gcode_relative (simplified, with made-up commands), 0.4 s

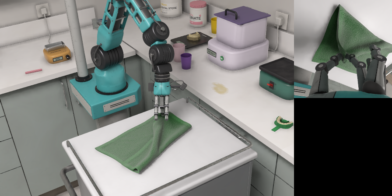R 50 -445 82, -16 -23 -96, -57 -77 28, 1, tips 0 -9 121, 19 66 122, 0 6 124, -19 66 122. Camera -530 -1489 859, 38 77 -51, 87 -48 -7

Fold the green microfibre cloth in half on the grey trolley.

G91 G1 X0.7 Y3.4 Z-4.9 A0.0 B0.0 C0.0 S0.0
